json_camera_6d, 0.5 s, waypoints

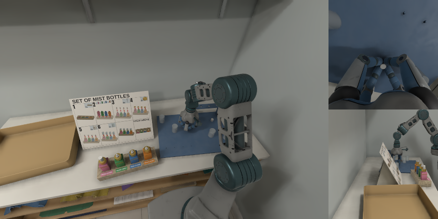R 151 115 872, 0 72 70, -94 -24 26, 12, tips 0 -16 157, 15 0 156, 0 16 157, -17 0 157. Base. Camera 717, 0 -72 -70
{"arm": {"position": [0.151, 0.115, 0.872], "rotation": [-0.354, 0.653, -0.670, -0.935, -0.245, 0.256], "gripper": 0.012, "thumb": [0.000, -0.016, 0.157], "index": [0.015, 0.000, 0.156], "middle": [0.000, 0.016, 0.157], "ring": [-0.017, 0.000, 0.157]}, "base": [0.000, 0.000, 0.000]}

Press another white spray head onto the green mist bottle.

{"arm": {"position": [0.131, 0.092, 0.832], "rotation": [-0.352, 0.653, -0.671, -0.936, -0.244, 0.254], "gripper": 0.000, "thumb": [0.000, -0.003, 0.150], "index": [-0.003, 0.000, 0.146], "middle": [0.000, -0.005, 0.145], "ring": [0.003, 0.000, 0.146]}, "base": [0.000, 0.000, -0.001]}
